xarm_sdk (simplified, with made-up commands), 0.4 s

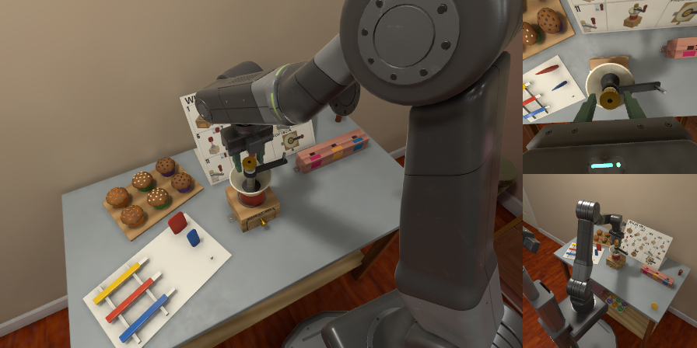R 552 145 230, 0 0 -100, 10 -99 0, 50. Base. Camera 116 281 764, 58 -22 -79, -38 -93 -1
arm.set_servo_cartesian([551.8, 145.2, 230.2, -179.9, -0.1, 5.9])
arm.set_gripper_position(388)
base.move(0.0, 0.0, 0.0)

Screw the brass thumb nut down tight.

arm.set_servo_cartesian([549.8, 144.7, 230.6, -180.0, 0.0, 5.8])
arm.set_gripper_position(241)
